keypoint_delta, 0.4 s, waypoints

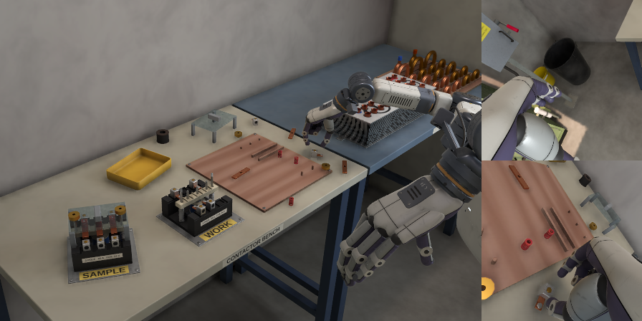R 256 863 1559, -4 100 1, -98 -4 19, 18, tips 15 24 124, 15 70 126, 6 44 74, -10 40 66, -22 39 59. L 213 514 602, 0 100 0, 99 0 17, 96, tips 15 12 123, 21 -106 124, 4 -106 125, -13 -107 122, -28 -104 102. Base. Camera 904, 2 51 86, 100 -3 0

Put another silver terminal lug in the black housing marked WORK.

R500514498495499501507500499t500505499i500493498m500500499r500501499l501500499 L500500500 B500500500
